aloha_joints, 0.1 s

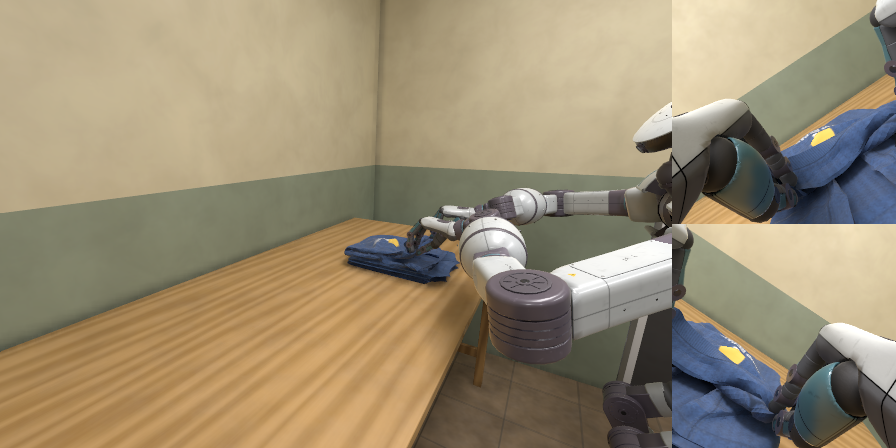R joints 108 54 -78 128 12 -68 77, 777 -115 104, 56 8 -83, 82 11 56, 0, tips 19 46 153, 31 61 154, 6 56 152. L joints 108 50 -79 128 11 -72 78, 773 82 103, 56 -8 -83, -82 11 -56, 0, tips 21 -47 154, 30 -66 155, 5 -65 155. Torso joints 282. Base. Camera 409 1116 454, 54 -81 -24, -83 -56 0
[1.881, 0.864, -1.373, 2.230, 0.186, -1.257, 1.366, 0.00, 0.021, -0.047, 0.154, 0.030, -0.066, 0.155, 0.005, -0.065, 0.155, 1.880, 0.937, -1.366, 2.232, 0.207, -1.185, 1.352, 0.00, 0.019, 0.046, 0.153, 0.031, 0.061, 0.154, 0.006, 0.056, 0.152, 0.282, 0.000, 0.000, 0.000]

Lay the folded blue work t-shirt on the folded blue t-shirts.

[1.868, 0.869, -1.374, 2.257, 0.165, -1.276, 1.370, 0.00, 0.024, -0.070, 0.145, 0.029, -0.050, 0.148, 0.006, -0.057, 0.150, 1.864, 0.948, -1.365, 2.259, 0.179, -1.196, 1.361, 0.00, 0.023, 0.067, 0.145, 0.029, 0.046, 0.148, 0.007, 0.055, 0.151, 0.282, 0.000, 0.000, 0.000]
